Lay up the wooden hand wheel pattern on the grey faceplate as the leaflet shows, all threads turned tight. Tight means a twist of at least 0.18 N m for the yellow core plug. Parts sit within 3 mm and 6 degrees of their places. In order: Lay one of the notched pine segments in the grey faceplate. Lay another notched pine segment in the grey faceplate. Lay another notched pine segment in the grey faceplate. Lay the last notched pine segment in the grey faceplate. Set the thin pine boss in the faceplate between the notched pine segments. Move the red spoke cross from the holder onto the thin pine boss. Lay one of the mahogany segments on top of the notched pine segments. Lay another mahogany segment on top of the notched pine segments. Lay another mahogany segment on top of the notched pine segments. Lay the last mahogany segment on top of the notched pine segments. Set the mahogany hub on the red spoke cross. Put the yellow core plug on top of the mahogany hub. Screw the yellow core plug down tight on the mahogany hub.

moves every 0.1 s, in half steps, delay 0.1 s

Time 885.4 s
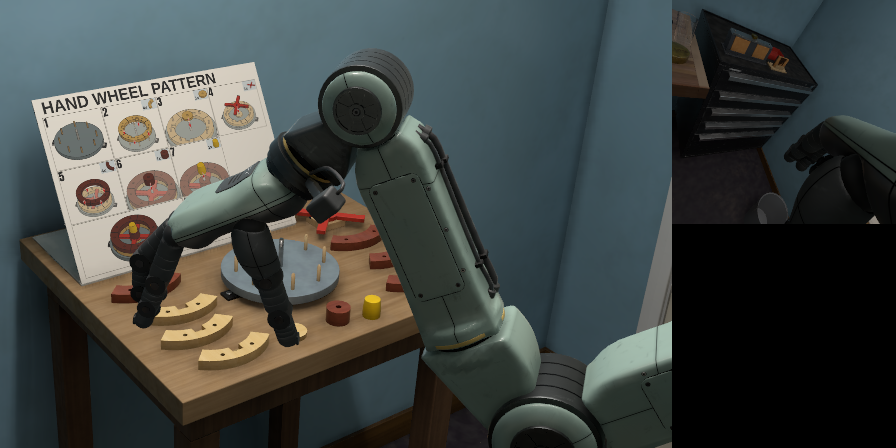C527 R480632454500600500402500520115t519487648i527625649m505626650r484626645e557645438

hold
B500500498
B500500492
B500500484
B500500476
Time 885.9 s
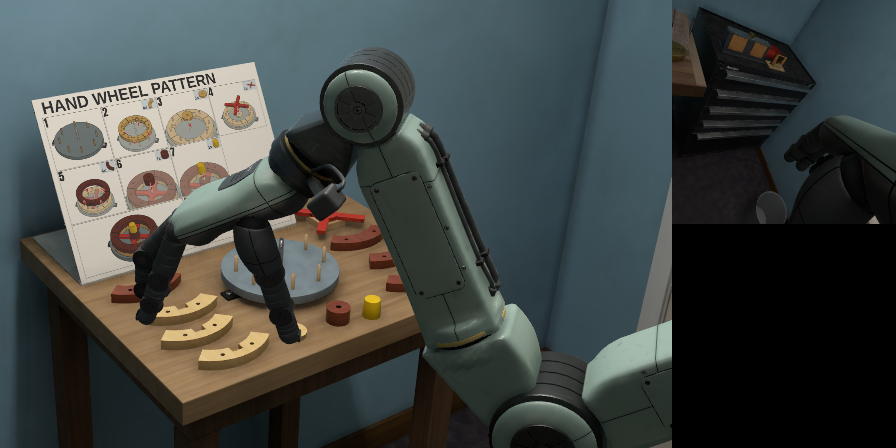C527 R480632457500600500402500522115t519487648i527625649m505626650r484626645e558645439

R500500504 B500500468
B500500461
B500500456
B500500451
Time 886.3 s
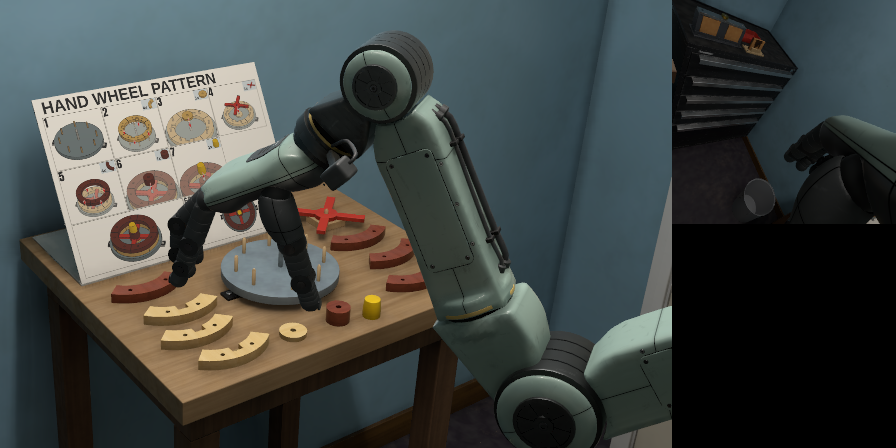C527 R486632475500600500405500532115t519487648i527625649m505626650r484626645e561645448

R502500500 B500500445
R502500502 B500500441
B500500438
B500500436
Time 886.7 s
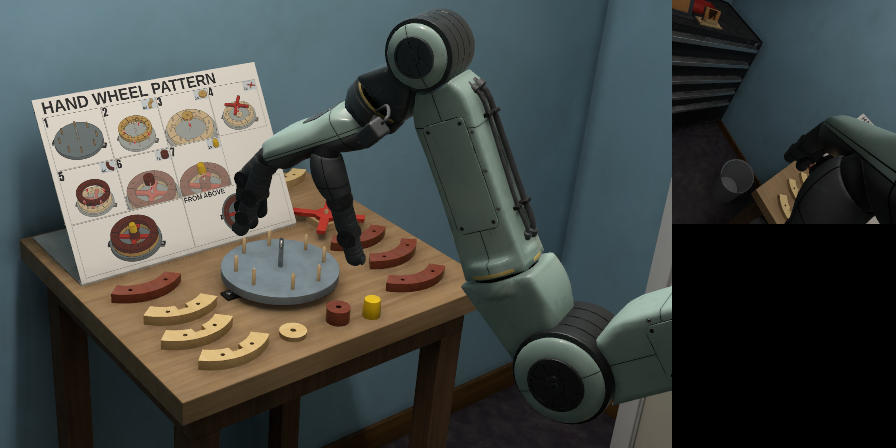C527 R500632503500600500412500548115t519487648i527625649m505626650r484626645e568645463

B500500434
B500500434
B500500435
B500500437
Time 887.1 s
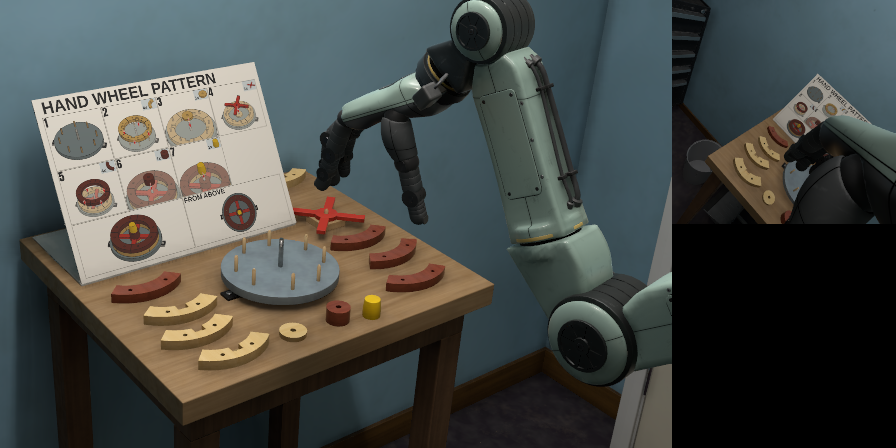C527 R522632532500600500423500564115t519487648i527625649m505626650r484626645e581645479

B500500439
B500500443
B500500447
B500500453
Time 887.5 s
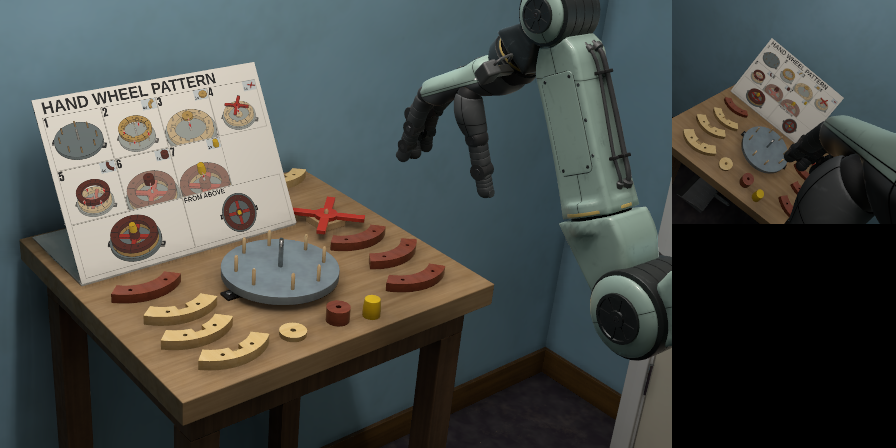C527 R546632554500600500437500577115t519487648i527625649m505626650r484626645e595645492

B500500458
B500500465
R498498498 B500500472
B500500480
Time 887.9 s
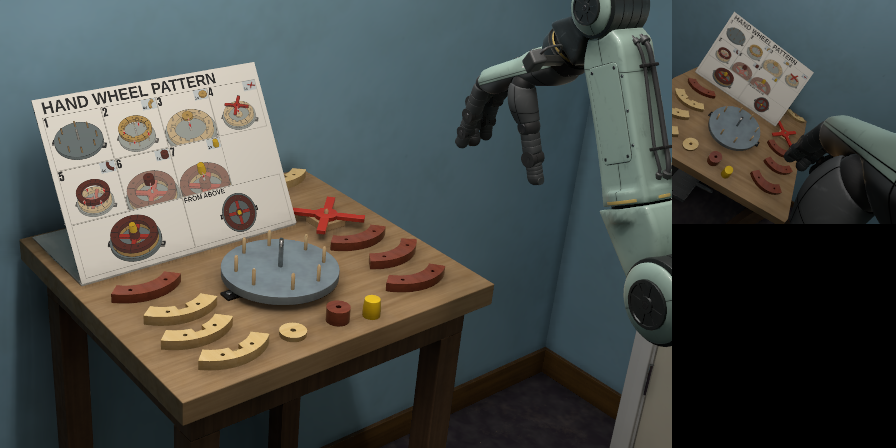C527 R565632566500600500447500584115t519487648i527625649m505626650r484626645e606645499

R498500498 B500500487
R496500498
R498500498 B504500499
B511500501
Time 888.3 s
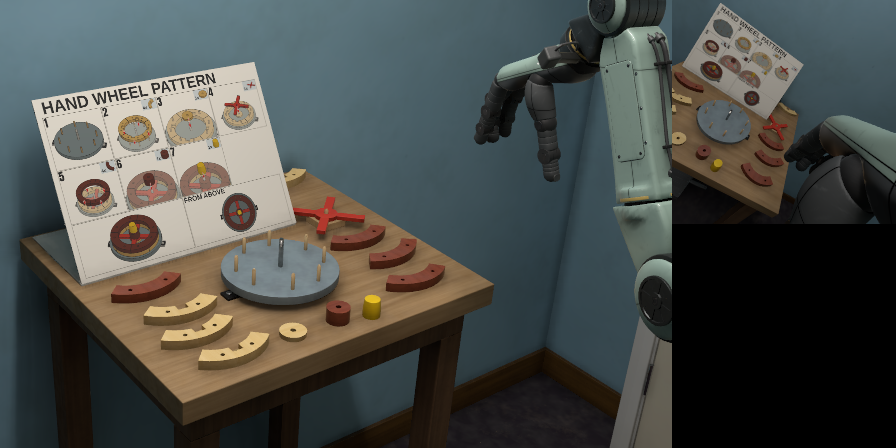C527 R569632569500600500449500586115t519487648i527625649m505626650r484626645e610645500

B518500501
B525500501
B532500500
B539500500
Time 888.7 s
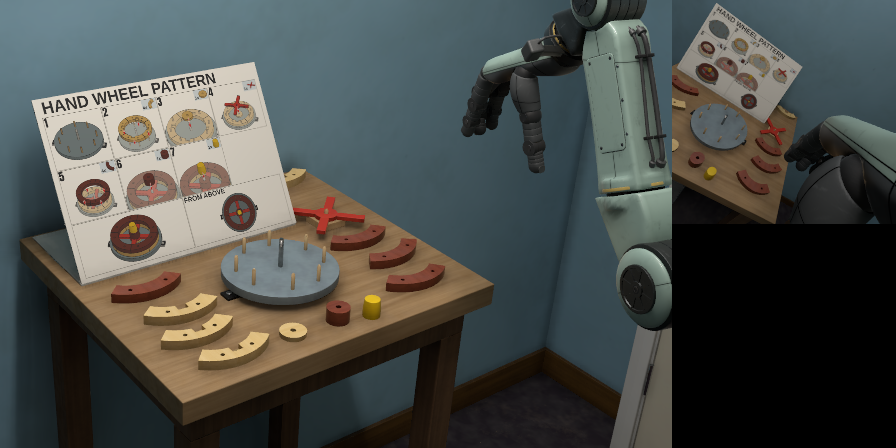C527 R565632577500600500449500586115t519487648i527625649m505626650r484626645e606645507

B544500500
B549500499
B554500499
B557500500
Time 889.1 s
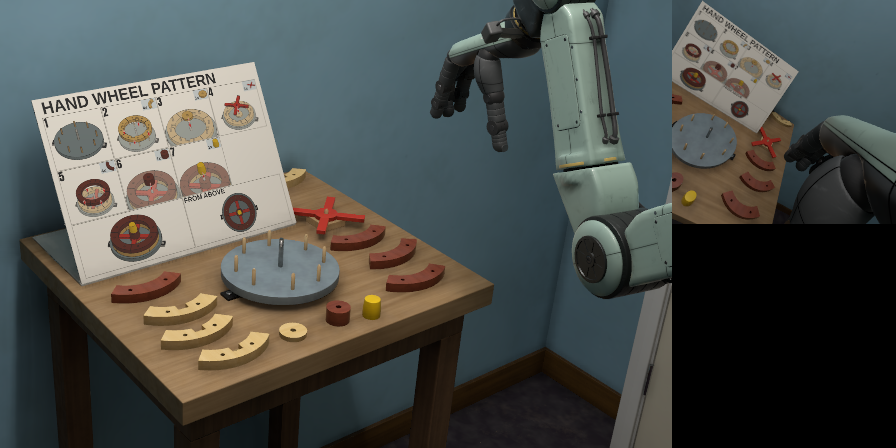C527 R555632594500600500449500586115t519487648i527625649m505626650r484626645e596645523

B559500500
B561500499
B562500499
B562500500
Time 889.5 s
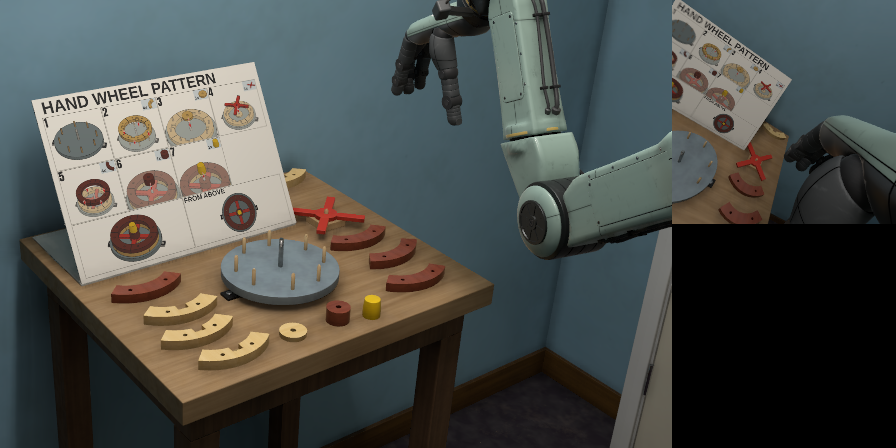C527 R541632617500600500450500586115t519487648i527625649m505626650r484626645e583645546

B561500500
B559500499
B556500499
B552500500
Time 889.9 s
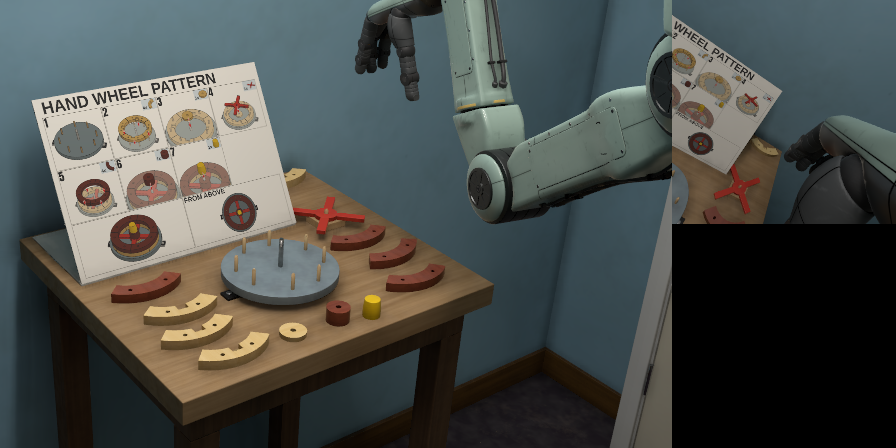C527 R528632641500600500450500586115t519487648i527625649m505626650r484626645e569645570

B548500500
B542500500
B536500500
B530500500
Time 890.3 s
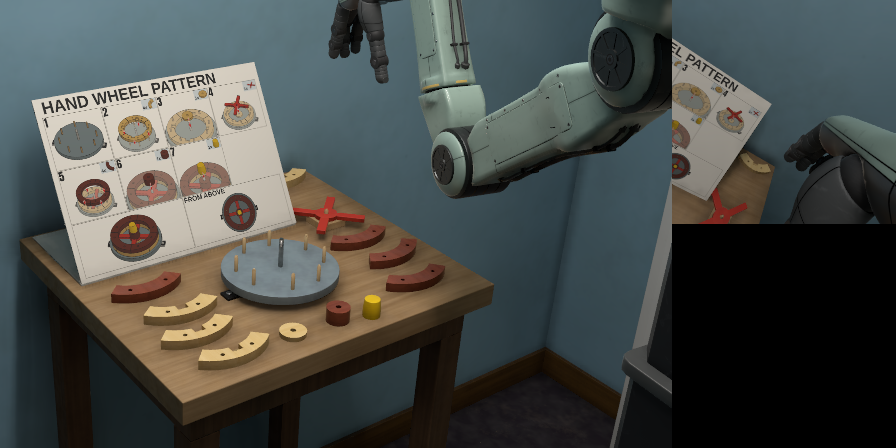C527 R517632659500600500450500586115t519487648i527625649m505626650r484626645e559645588

B523500499
B516500499
B508500500
hold
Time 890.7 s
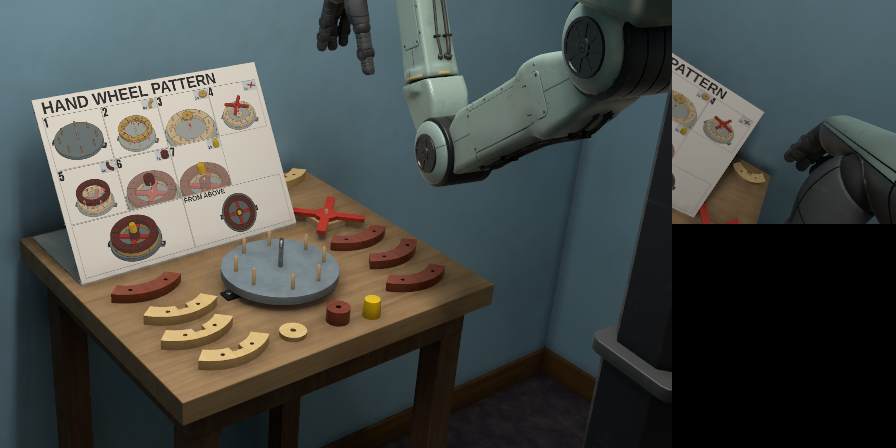C527 R513632667500600500450500586115t519487648i527625649m505626650r484626645e553645598

hold
hold
Rr500498500
Ri502500500m501500500r500477500
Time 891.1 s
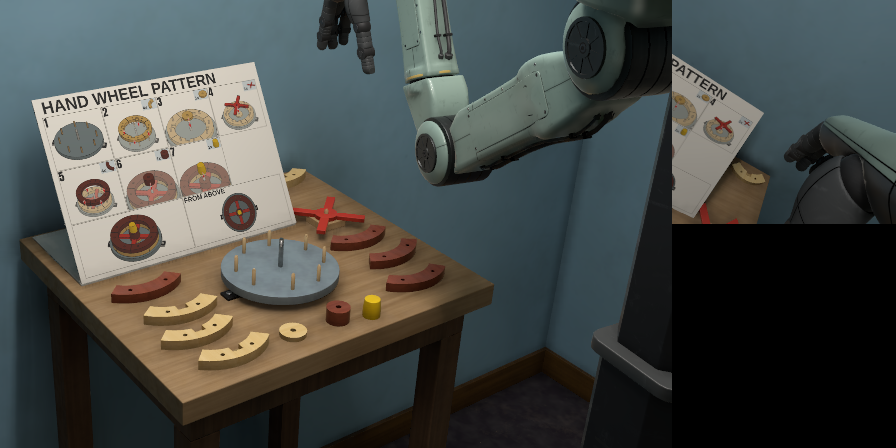C527 R513632666500600500450500586115t519487648i527625649m505626650r484626645e553645598

Ri503500500m502500500r501439484
Rm503500500r502427449
Rr502452438
Rr502484453
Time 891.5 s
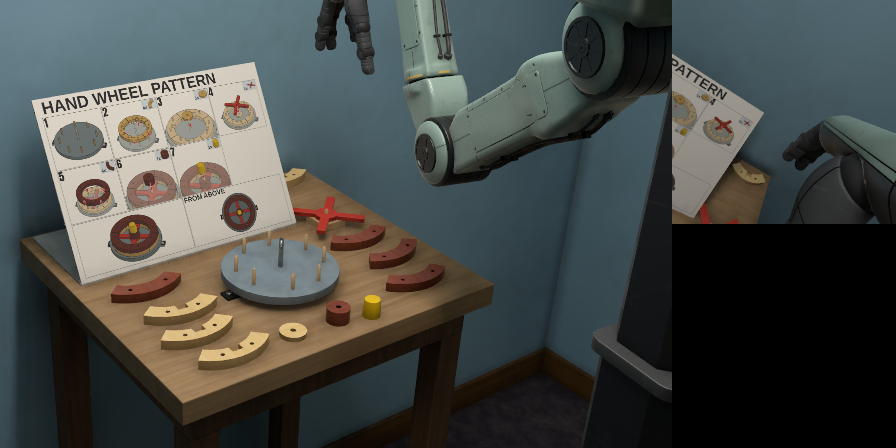C527 R513632666500600500450500586115t519487648i530625649m508626650r485553612e553645598

Rr501498485
Rr501500495
R500502502t500502501i500496501m500498500
R495508511504498502500t500505501i500492501m500495500
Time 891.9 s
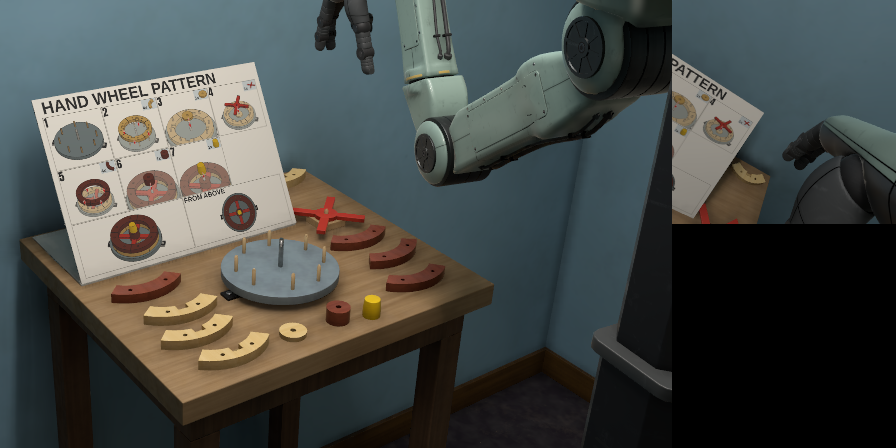C527 R513632667500600500450500586115t519487647i530625649m508626650r487548581e553645598

R488518523508496501500t500508501i500490500m500492500
R480534544514494503500t500510501i501490500m500490500
R472550563521492506500t500510501i501490500m500489500
R467558572527492505500t500507500i500490500m500489500
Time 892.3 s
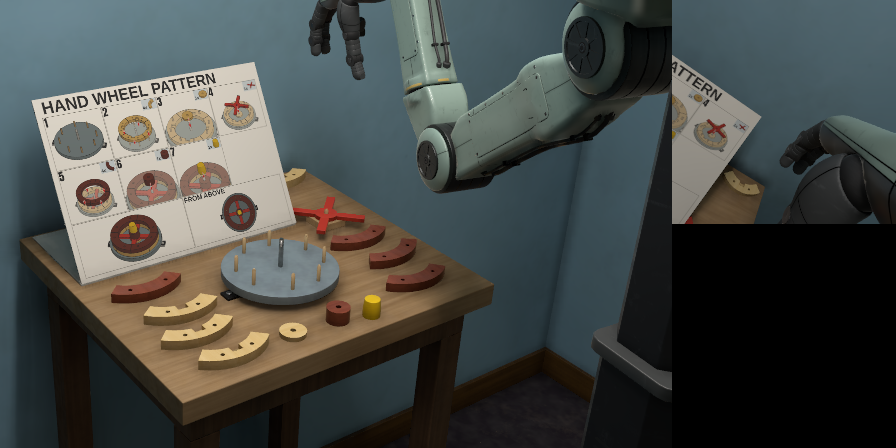C527 R510638674498600508446493584099t520496649i531612650m508616650r487548580e554647596

R465560576529492505500t500505499i500489500m500489500
R463562576529490505500t500503498i500489500m500489500
R465564576529490507500t500506499i500489500m500489500
R469566573529490505500t500508500i500489500m500489500
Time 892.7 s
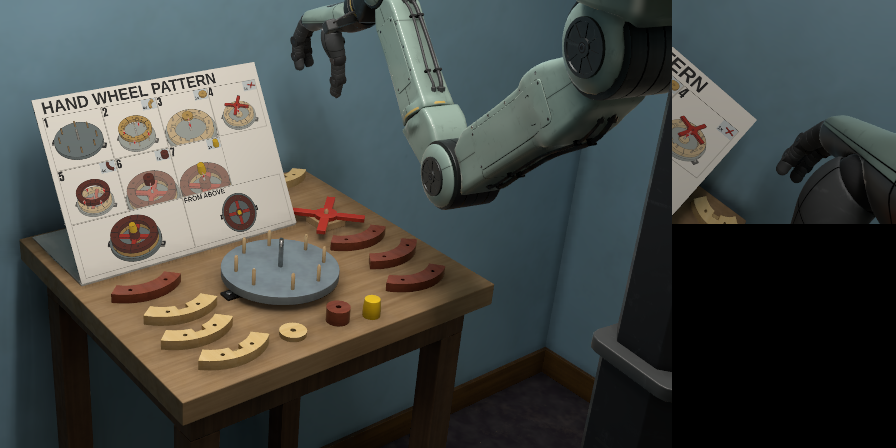C527 R501651692494596526441475577077t520504649i531598650m508602650r487548580e556651593

R472568565527492505500t500510500i500489500m500489500
R480570544521496504500t500511500i500495500m500489500
R490572523512498503500t500511500i500495500m500495500
R495570509t500511500m500496500
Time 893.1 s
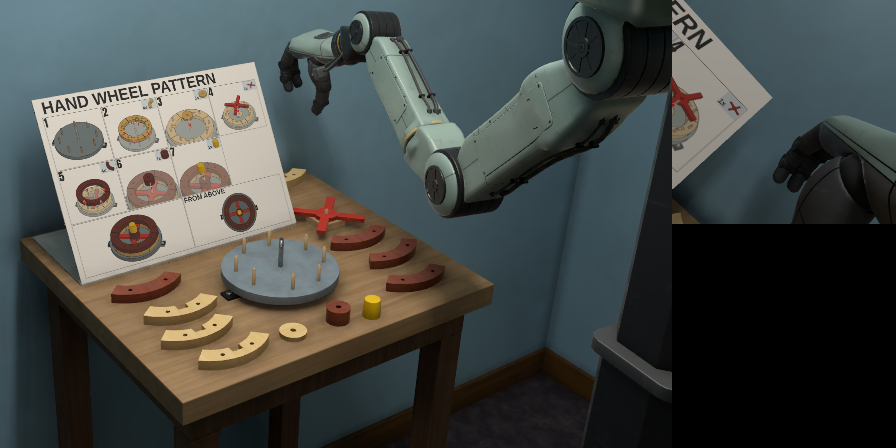C527 R496666705490591540438463569052t520516649i531587650m508588650r487548580e557654591

R500570502t500501500i500499500m500499500
R502572500t500506499i500495499m500494499r500500498
R500570500t500501500i500499500m500499500r499500500
R500570500t500505500i500501500
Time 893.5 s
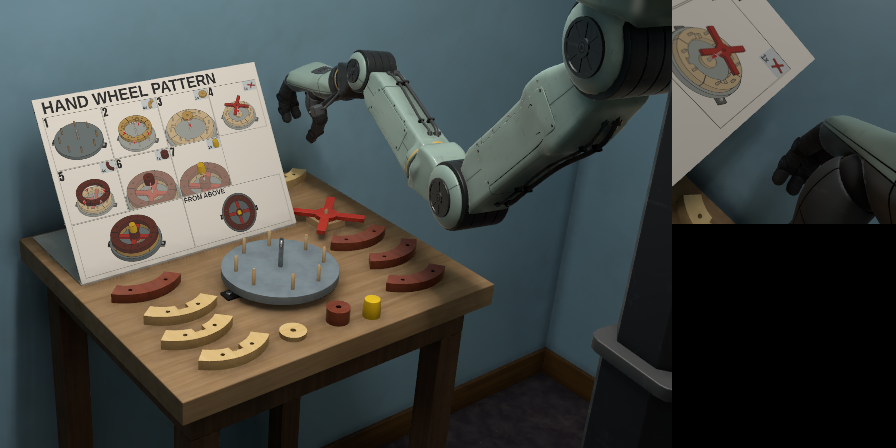C527 R496682705489590541438461568041t520523648i531583650m508584649r487548579e558657587

R500570498t500505500i500499500m500499500r500500501
R500564500t501515497i499494498m500493498r500500497
R500556500t500501500i500501500m500501500r501500500
R500540500
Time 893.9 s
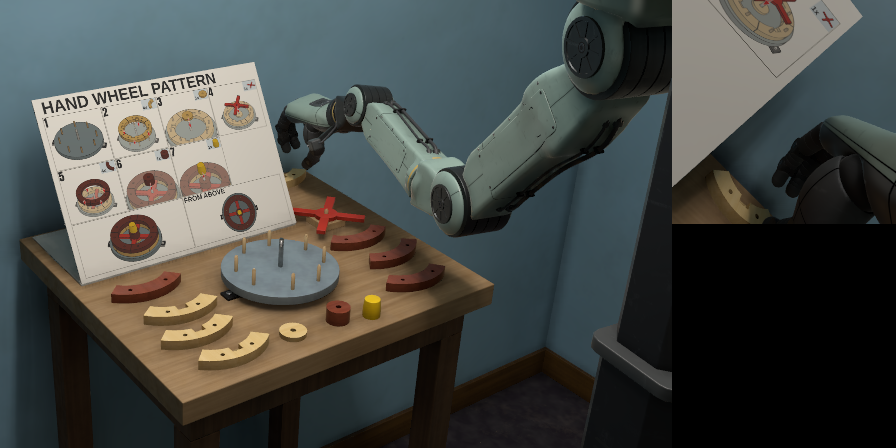C527 R496697705489590541438461568028t520533647i530580649m508580649r486548578e559659586

R500524498r500500502
R502510498
hold
R500500500
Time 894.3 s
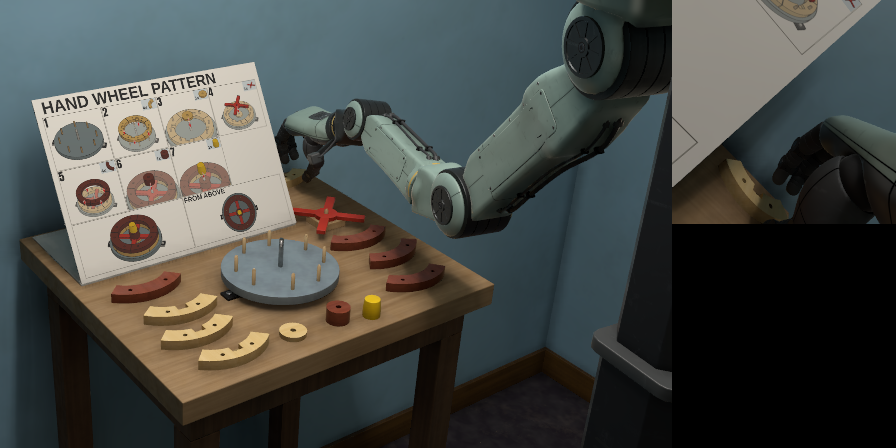C527 R496701705489590542438461568038t520528649i531585650m508585650r487548580e559659585

hold
hold
R498502502499500494500
R494506505497502488500
R489514509494504482500
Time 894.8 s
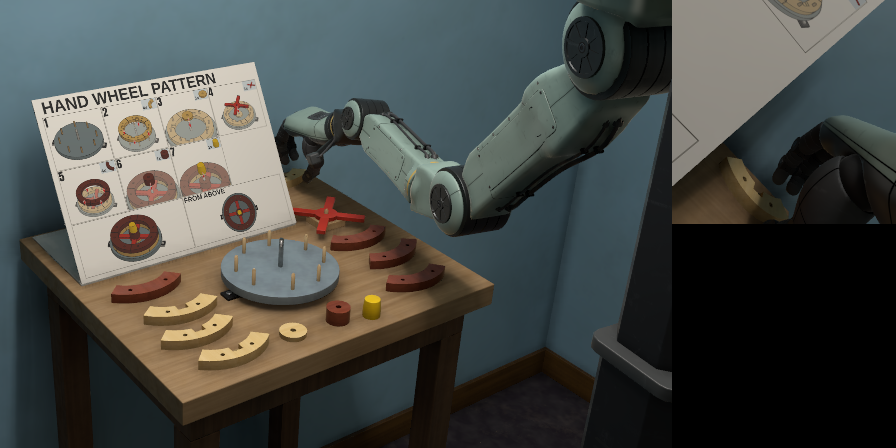C527 R496702706492591541437463569038t520528649i531585650m508585650r487548580e559659586

R487518511492506477500
R491522507492506481500
R492522503497502488500
R498518500499500494500
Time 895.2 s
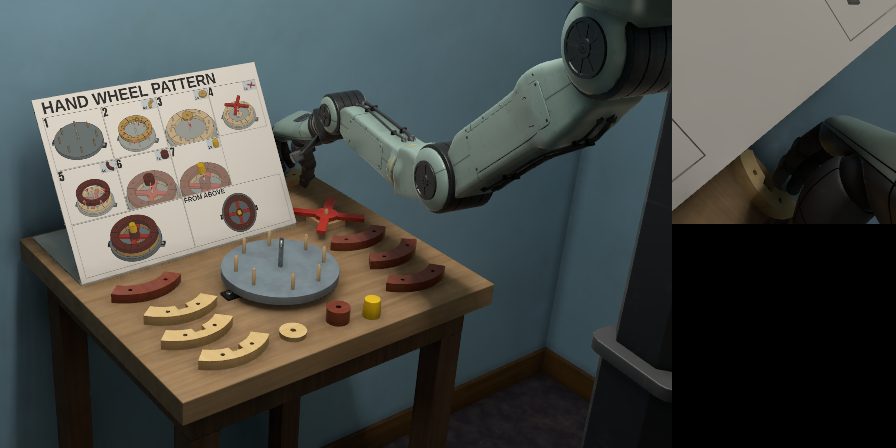C527 R494707707506593536436476573038t520528649i531585650m508585650r487548580e553652591

R502508500
R505506493
R511504485
R516502478
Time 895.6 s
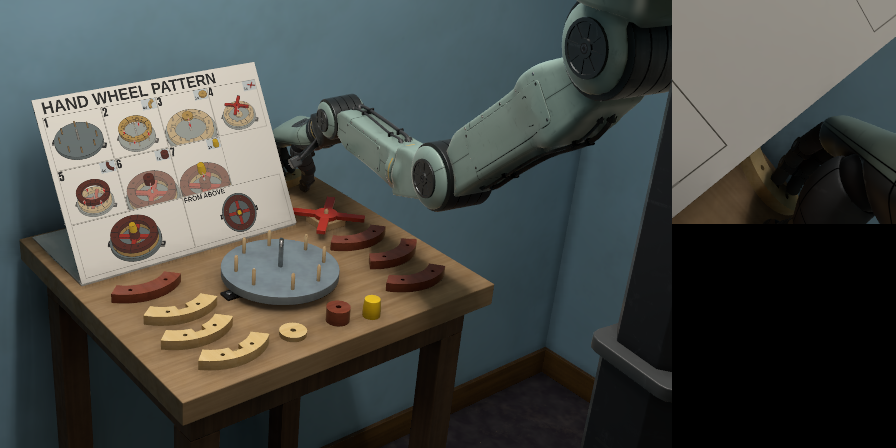C527 R494708706508593536435477573037t519529648i531585650m508585650r487548580e552651591

R521502474
R523502472
R521502472t500498501
R519502474
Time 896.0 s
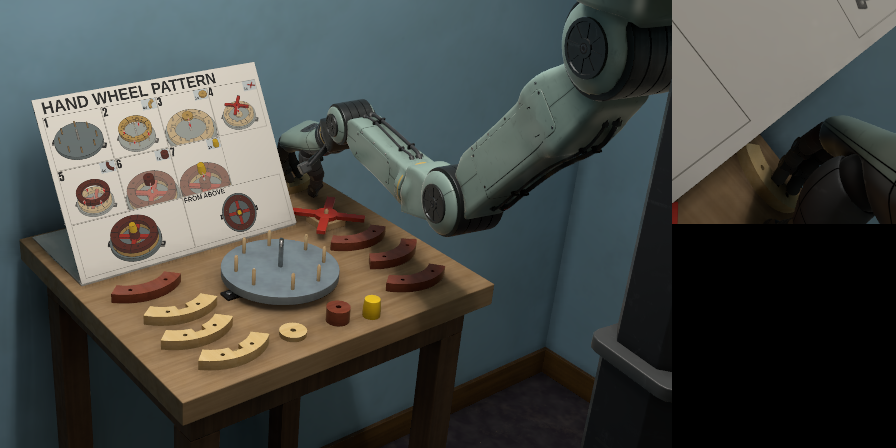C527 R499708701508593537435477573038t519529648i531585650m508585650r487548580e556658585

R516502478
R509498489t500497500
R504490496
R500472500500500502500t500499500
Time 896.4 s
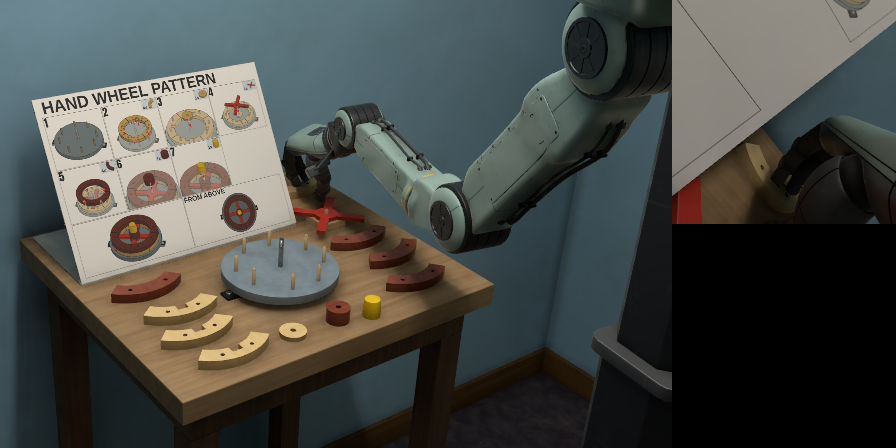C527 R502708697508593536435477573039t519527649i531585650m508585650r487548580e559662580

R498458502500500504500t500501500
R494462503501498512500
R490474505502496522500
R489490507505494528500
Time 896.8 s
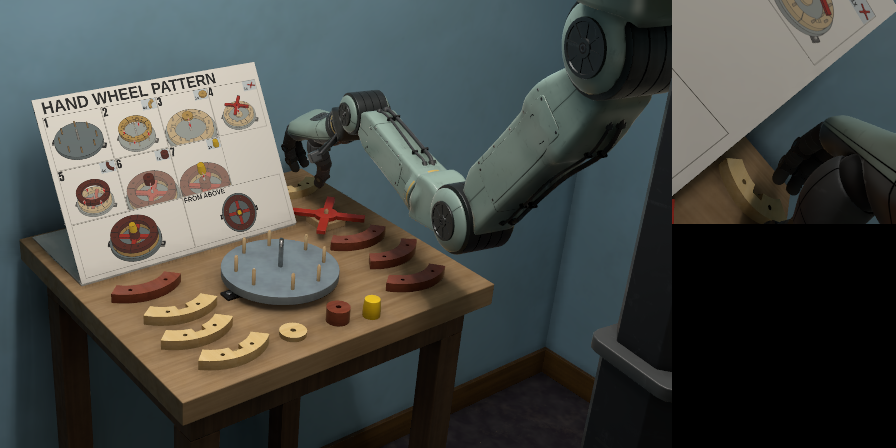C527 R500700697501593537436472572039t519527649i531585650m508585650r487548580e559663580

R489498509505494530500
R491502507504496524500
R494500505504496516500
R496500500501498508500
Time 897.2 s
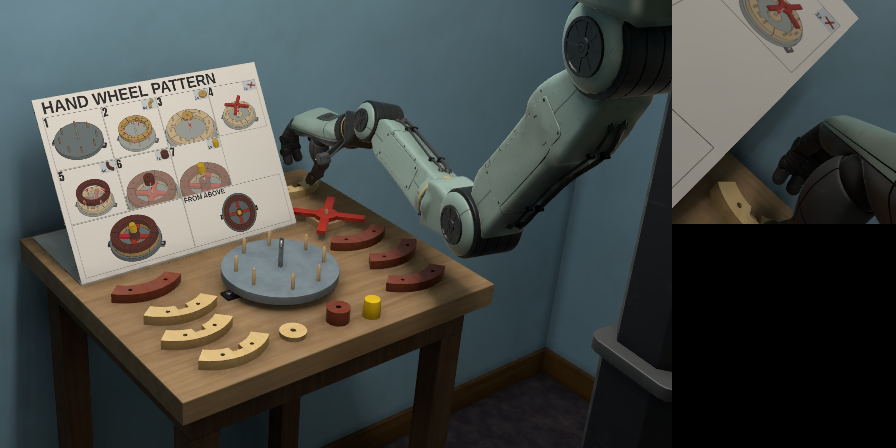C527 R497699699482590540440458568039t519527649i531585650m508585650r487548580e563664580

hold
R500500500
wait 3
R498500502496500498500
R498500502489498495500
